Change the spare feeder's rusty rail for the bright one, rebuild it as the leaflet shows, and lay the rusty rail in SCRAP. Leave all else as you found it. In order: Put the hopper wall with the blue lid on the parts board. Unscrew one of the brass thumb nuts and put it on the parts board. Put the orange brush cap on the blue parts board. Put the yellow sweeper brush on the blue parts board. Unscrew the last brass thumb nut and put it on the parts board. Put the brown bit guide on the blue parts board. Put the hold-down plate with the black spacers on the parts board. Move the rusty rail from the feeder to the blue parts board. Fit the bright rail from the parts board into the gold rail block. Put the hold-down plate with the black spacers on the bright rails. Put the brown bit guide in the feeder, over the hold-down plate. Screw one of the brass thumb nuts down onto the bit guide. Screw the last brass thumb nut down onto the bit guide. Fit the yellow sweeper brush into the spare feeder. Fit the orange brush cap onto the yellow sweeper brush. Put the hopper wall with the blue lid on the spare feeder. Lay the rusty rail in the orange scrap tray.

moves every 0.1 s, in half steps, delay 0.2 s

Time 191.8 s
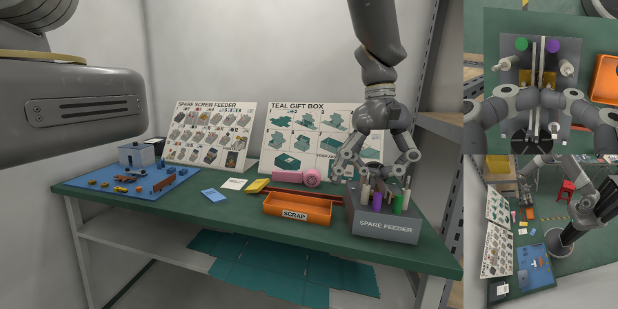C516 R585552379502598478406509532000t500488659i530594676m500508661r470594676e524422346

R503494500492500503500
R504498501489500506500
R504498501489500503500
R503500500493500502500
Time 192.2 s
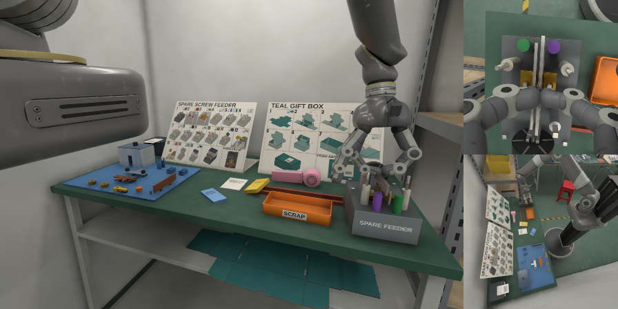C516 R585550378500597474405508532000t500488659i530594676m500508661r470594676e524423347

hold
hold
hold
R500500500
R500502500501500501500
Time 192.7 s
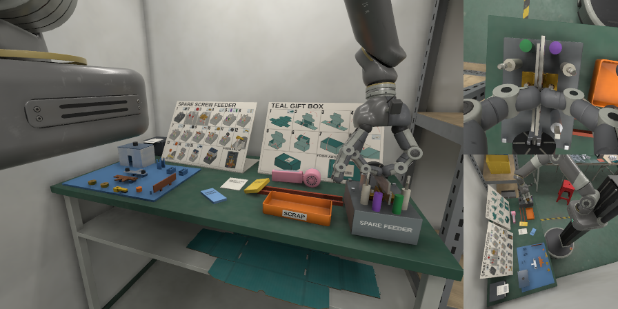C516 R586551378499595470405508531000t500488659i530594676m500508661r470594676e524426350

hold
R501502499
R500502500
R499502501
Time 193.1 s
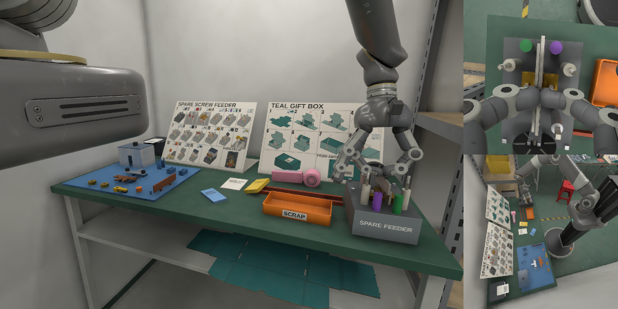C516 R586551378498596471405508531000t500488659i530594676m500508661r470594676e525426350

R499504501
R500504500
R500504500
hold
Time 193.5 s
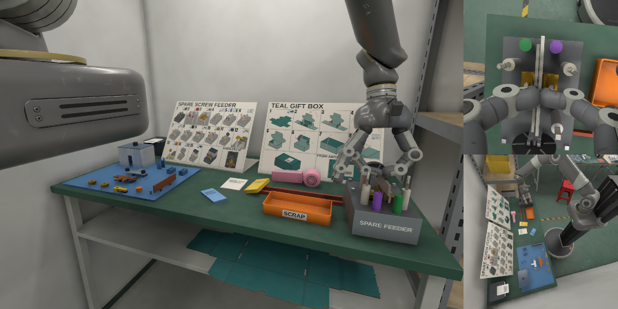C516 R586551379498596471405508531000t500488659i530594676m500508661r470594676e525426350

R500504500
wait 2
R500500500
R500496500
R499496501
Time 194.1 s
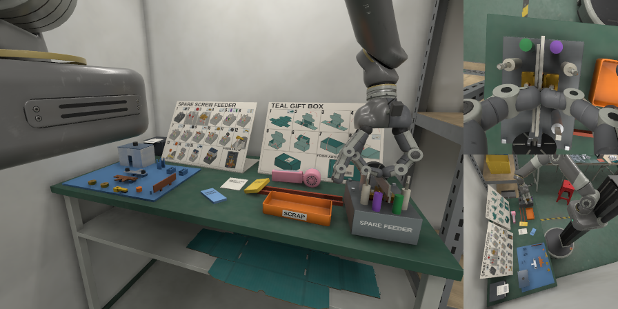C516 R586551378498596471405508531000t500488659i530594676m500508661r470594676e525426350

R497496500
hold
R500500500
R500502500
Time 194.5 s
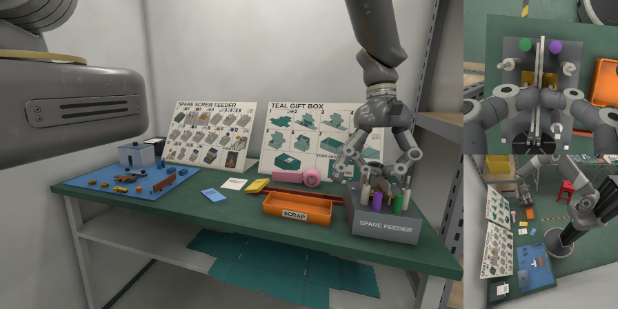C516 R586551379498596471405508531000t500488659i530594676m500508661r470594676e524426350

R500504500
hold
R500502500
R500502500
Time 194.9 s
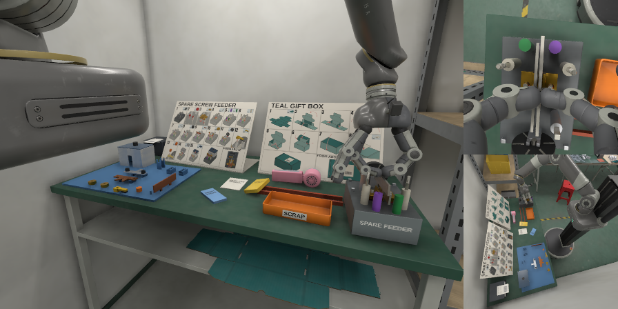C516 R586552379498596471405508531000t500488659i530594676m500508661r470594676e525426350

R500504500
R500502500
hold
hold
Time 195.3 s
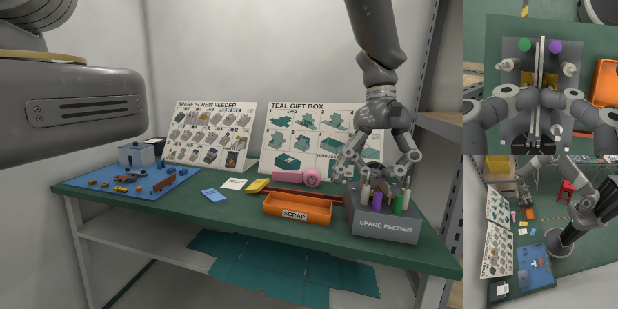C516 R586552379498596471405508531000t500488659i530594676m500508661r470594676e525427350

R500502500500502503500
R501504499501502504500
R501506499503502503500
R500504500506502500500
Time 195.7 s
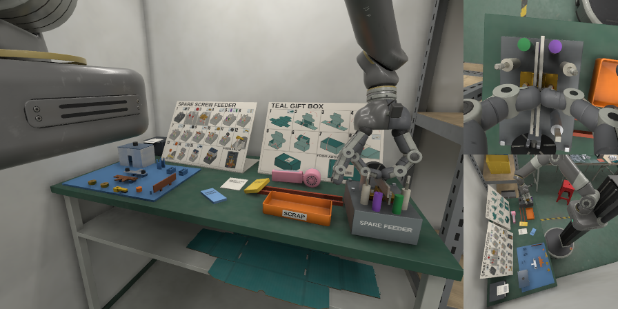C516 R586553379497596471405506532000t500488659i530594676m500508661r470594676e525427350

R500502500507500498500
R500502500508500497500
R499502499508500497500
R499500499510500496500
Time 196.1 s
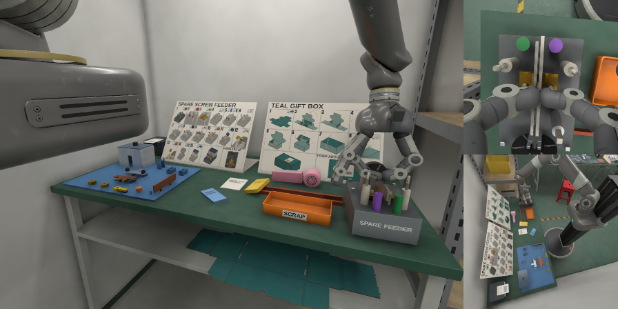C516 R586554379497597475406505533000t500488659i530594676m500508661r470594676e526428348

R500500500511500497500
R501500501511500497500
R501502504
R501502504
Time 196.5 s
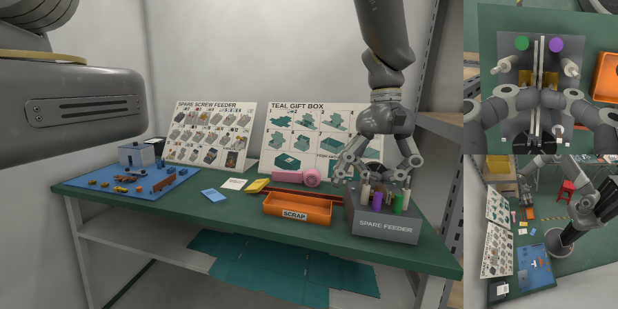C516 R586554379499599484406505533000t500488659i530594676m500508661r470594676e526424343

R500502503499500501500
R501502501496500501500
R501502501493500502500
R500502503492500503500
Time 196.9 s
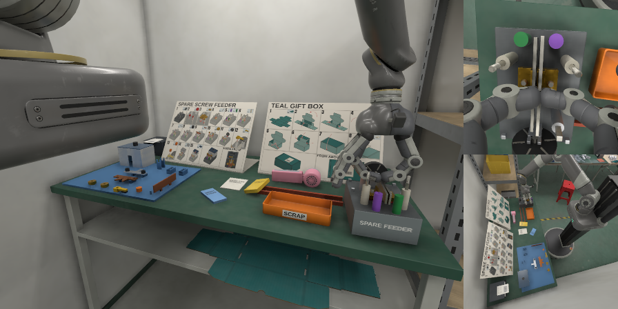C516 R587555379499598483406505533000t500488659i530594676m500508661r470594676e526425344

R499504501493498502500
hold
hold
Rt500507495m500490495
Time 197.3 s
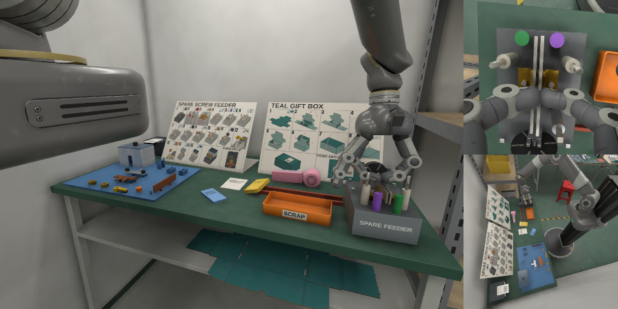C516 R587555380498598478406505533000t500488659i530594676m500508661r470594676e526427347

R500504500499500501500t500501500m500499500
Rt500498500m500501500
Rt500497500m500503500
Rt500495500m500504500
Rt500491501i500509496m500508500r500509496
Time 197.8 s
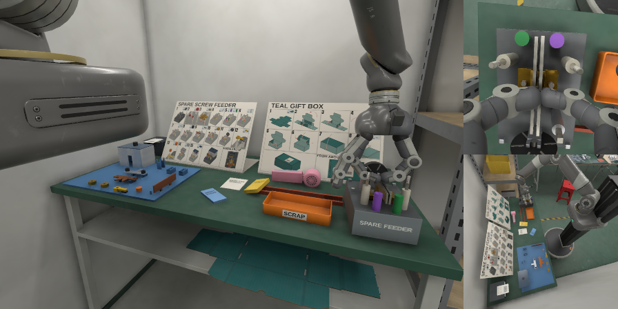C516 R587555380498597478406505533000t500488658i530594676m500509661r470594676e526428347

Rt500490500i500517491m500508499r500519490
Rt500490500i500517491m500505499
Rt500492501i500516489r500516489
Ri500515489r500513490
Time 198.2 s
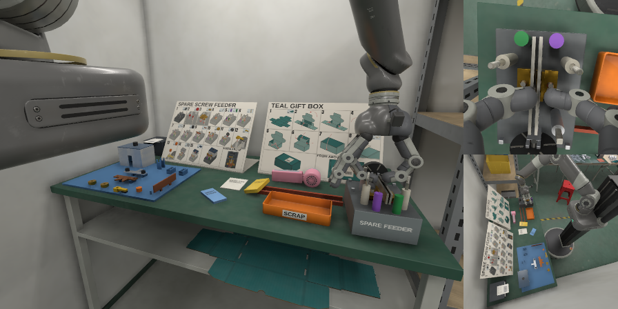C516 R586555380498597478406505532009t500483657i530602673m500515661r470602672e526428347

Rt500500501i500512491r500511492
Rt500503500
R500488500t500504500i500502498r500503497
R500470500501500499500i500502498r500501499
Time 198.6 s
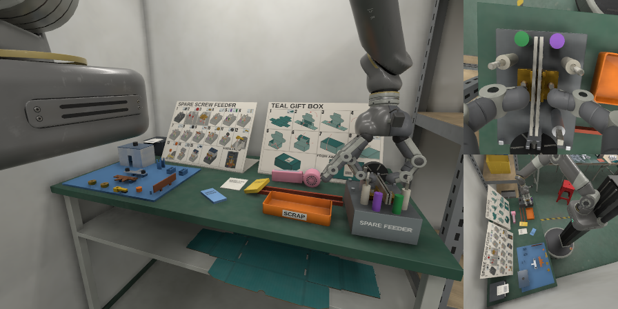C516 R587556380497597478406505533018t500476658i530623658m500517660r470623659e526428347

R499452499510502498500t500502500
R499444496521502498500
R500446494528500497500
R500456494527500498500
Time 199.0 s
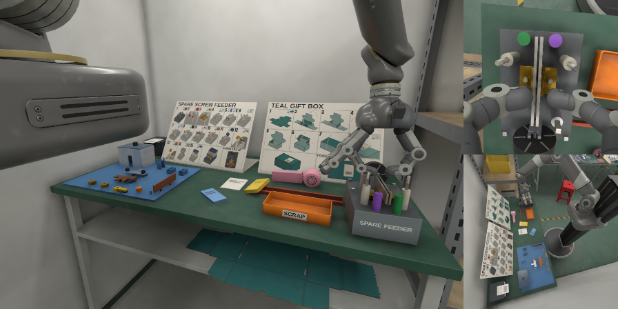C516 R586550380498598481406505533015t500479658i530622659m500517660r470624657e525423344

R499472499520500500500i500503497
R500488500
hold
hold
